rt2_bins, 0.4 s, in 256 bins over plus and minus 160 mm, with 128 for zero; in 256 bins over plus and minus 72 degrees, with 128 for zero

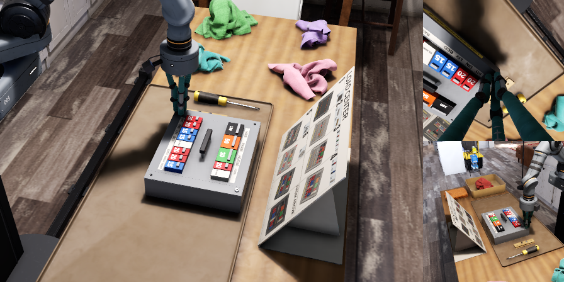R 508 235 920, 1 -1 -100, -99 12 -1, 9. Base. Camera 836 -934 1837, -15 75 -65, 97 22 3

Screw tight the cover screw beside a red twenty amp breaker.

0 128 128 127 129 128 62 255 128 128 128
